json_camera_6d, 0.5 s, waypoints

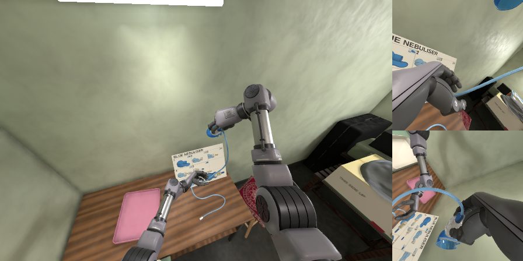R 105 -2 609, -14 38 91, -98 10 -19, 27, tips 15 29 124, 23 72 125, 5 71 125, -12 43 56, -28 40 51. L 65 300 798, 96 24 16, -3 65 -76, 27, tips 15 -25 124, 22 -68 125, 5 -67 125, -12 -66 122, -32 -67 109. Base. Head 6 40. Camera 1028, 0 -77 -64
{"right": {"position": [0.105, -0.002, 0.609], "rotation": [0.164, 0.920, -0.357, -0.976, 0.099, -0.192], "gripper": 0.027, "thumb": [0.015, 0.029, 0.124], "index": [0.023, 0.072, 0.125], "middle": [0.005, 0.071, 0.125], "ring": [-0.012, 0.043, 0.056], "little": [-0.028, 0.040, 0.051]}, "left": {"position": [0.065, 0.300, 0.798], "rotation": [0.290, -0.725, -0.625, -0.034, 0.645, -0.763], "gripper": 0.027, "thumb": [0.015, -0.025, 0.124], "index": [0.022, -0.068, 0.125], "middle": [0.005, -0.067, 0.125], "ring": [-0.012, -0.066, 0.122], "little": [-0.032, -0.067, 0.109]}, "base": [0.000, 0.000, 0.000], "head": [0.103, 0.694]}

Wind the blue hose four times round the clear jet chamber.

{"right": {"position": [0.105, -0.003, 0.609], "rotation": [0.164, 0.920, -0.357, -0.976, 0.099, -0.192], "gripper": 0.013, "thumb": [0.021, 0.070, 0.103], "index": [0.021, 0.048, 0.117], "middle": [0.005, 0.048, 0.115], "ring": [-0.012, 0.043, 0.056], "little": [-0.028, 0.040, 0.051]}, "left": {"position": [0.065, 0.300, 0.798], "rotation": [0.290, -0.725, -0.625, -0.034, 0.645, -0.764], "gripper": 0.014, "thumb": [0.015, -0.031, 0.124], "index": [0.022, -0.061, 0.125], "middle": [0.005, -0.057, 0.125], "ring": [-0.012, -0.056, 0.122], "little": [-0.030, -0.057, 0.109]}, "base": [0.000, 0.000, 0.000], "head": [0.101, 0.694]}
